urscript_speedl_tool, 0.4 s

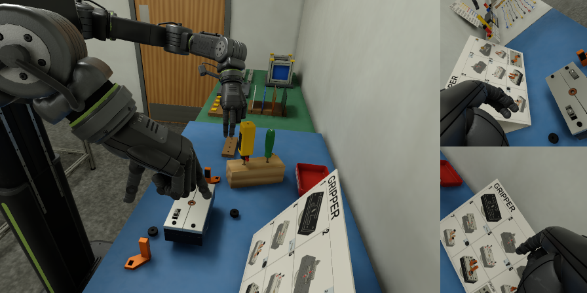R -58 222 248, 0 100 0, 100 0 10, 60, tips 13 -11 103, 13 88 104, 5 37 62, -8 34 56, -18 33 50. L 27 311 621, 0 100 0, -9 0 100, 58, tips 13 -4 104, 20 -74 106, 6 -75 105, -8 -34 55, -18 -32 50. Base. Camera 570, 1 51 86, 100 -3 0

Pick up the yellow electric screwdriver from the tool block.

speedl(in_tool([0.000, 0.000, 0.000, 0.00, 0.00, 0.00]), a=5) # right
rq_move(65) # right
set_thumb([0.000, 0.000, 0.000]) # right
set_index([0.000, 0.000, 0.000]) # right
set_middle([0.000, 0.000, 0.000]) # right
set_ring([0.000, 0.000, 0.000]) # right
set_little([0.000, 0.000, 0.000]) # right
speedl(in_tool([-0.172, 0.156, 0.020, -0.01, -0.01, -0.22]), a=5) # left
rq_move(72) # left
set_thumb([0.000, 0.000, 0.000]) # left
set_index([0.000, 0.000, 0.000]) # left
set_middle([0.000, 0.000, 0.000]) # left
set_ring([0.000, 0.000, 0.000]) # left
set_little([0.000, 0.000, 0.000]) # left
set_base([0.000, 0.000, 0.000])
